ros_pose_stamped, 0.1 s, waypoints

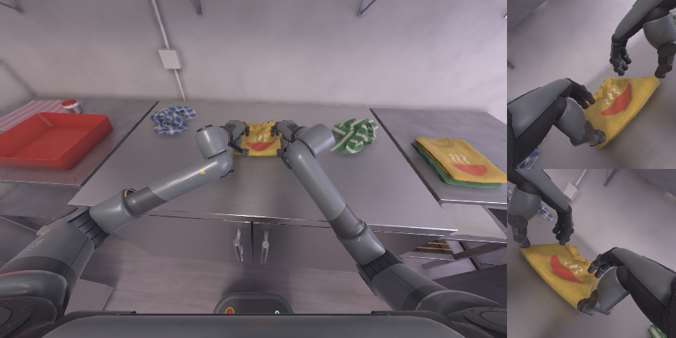R 632 -95 69, 39 12 -92, 88 27 40, 58, tips 17 10 124, 27 84 125, 6 84 125, -16 85 121. L 635 45 68, 39 -11 -91, -87 28 -41, 57, tips 17 -10 124, 27 -83 125, 6 -84 124, -16 -84 121. Base. Head 0 49. Camera 128 0 484, 66 0 -75, 0 -100 0
right_pose: {position: {x: 0.6315, y: -0.0951, z: 0.0689}, orientation: {x: 0.582, y: 0.787, z: 0.165, w: 0.123}}
right_gripper: {position: 0.0575}
right_thumb: {thumb_x: 0.0170, thumb_y: 0.0101, thumb_z: 0.1240}
right_index: {index_x: 0.0269, index_y: 0.0839, index_z: 0.1248}
right_middle: {middle_x: 0.0056, middle_y: 0.0845, middle_z: 0.1247}
right_ring: {ring_x: -0.0160, ring_y: 0.0850, ring_z: 0.1214}
left_pose: {position: {x: 0.6345, y: 0.0447, z: 0.0682}, orientation: {x: -0.579, y: 0.788, z: -0.165, w: 0.128}}
left_gripper: {position: 0.0573}
left_thumb: {thumb_x: 0.0170, thumb_y: -0.0099, thumb_z: 0.1239}
left_index: {index_x: 0.0269, index_y: -0.0835, index_z: 0.1248}
left_middle: {middle_x: 0.0056, middle_y: -0.0840, middle_z: 0.1242}
left_ring: {ring_x: -0.0159, ring_y: -0.0844, ring_z: 0.1208}
base: {forward: 0.0000, left: 0.0000, turn_left: 0.000}
head: {pan: 0.000, tilt: 0.849}

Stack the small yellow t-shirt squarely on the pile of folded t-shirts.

right_pose: {position: {x: 0.6297, y: -0.0950, z: 0.0502}, orientation: {x: 0.582, y: 0.787, z: 0.165, w: 0.123}}
right_thumb: {thumb_x: 0.0171, thumb_y: 0.0110, thumb_z: 0.1242}
right_index: {index_x: 0.0271, index_y: 0.0834, index_z: 0.1248}
right_middle: {middle_x: 0.0056, middle_y: 0.0838, middle_z: 0.1247}
right_ring: {ring_x: -0.0162, ring_y: 0.0850, ring_z: 0.1213}
left_pose: {position: {x: 0.6327, y: 0.0454, z: 0.0486}, orientation: {x: -0.581, y: 0.785, z: -0.170, w: 0.130}}
left_gripper: {position: 0.0568}
left_thumb: {thumb_x: 0.0171, thumb_y: -0.0094, thumb_z: 0.1239}
left_index: {index_x: 0.0270, index_y: -0.0834, index_z: 0.1248}
left_middle: {middle_x: 0.0056, middle_y: -0.0838, middle_z: 0.1242}
left_ring: {ring_x: -0.0162, ring_y: -0.0841, ring_z: 0.1208}
base: {forward: -0.0002, left: 0.0000, turn_left: 0.000}
head: {pan: -0.002, tilt: 0.849}
